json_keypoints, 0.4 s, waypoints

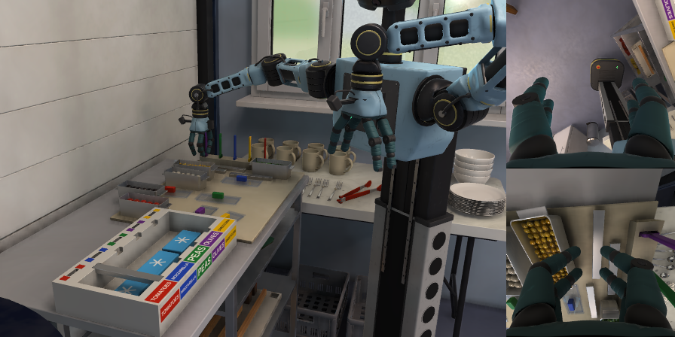R 249 -719 92, 0 1 -100, -81 -59 -1, 26, tips 19 -21 131, 19 21 131, -19 21 131, -19 -21 131. L 347 219 338, 0 0 -100, 0 -100 0, 112, tips 19 66 131, 19 -66 131, -19 -66 131, -19 66 131. Base. Camera 1026 901 619, -50 -80 -32, -85 53 1
{"right": {"points": [248.5, -720.9, 212.5, 267.4, -705.8, 92.7, 230.0, -733.1, 92.3], "thumb": [18.5, -21.3, 131.0], "index": [18.6, 21.2, 131.5], "middle": [-18.6, 21.2, 131.2], "ring": [-18.6, -20.7, 131.0]}, "left": {"points": [347.2, 219.4, 458.3, 347.0, 153.6, 338.3, 347.0, 285.3, 338.3], "thumb": [18.6, 66.1, 131.0], "index": [18.6, -66.1, 131.0], "middle": [-18.6, -66.1, 131.0], "ring": [-18.6, 66.1, 131.0]}, "base": [0.0, 0.0, 0.000]}

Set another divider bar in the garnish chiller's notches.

{"right": {"points": [242.1, -730.6, 144.5, 260.6, -717.6, 24.4, 223.0, -744.3, 24.6], "thumb": [18.5, -20.7, 130.5], "middle": [-18.6, 20.7, 130.8], "ring": [-18.6, -20.6, 131.0]}, "left": {"points": [347.3, 219.8, 458.2, 347.1, 154.0, 338.2, 347.1, 285.7, 338.2]}, "base": [0.0, 0.1, 0.000]}
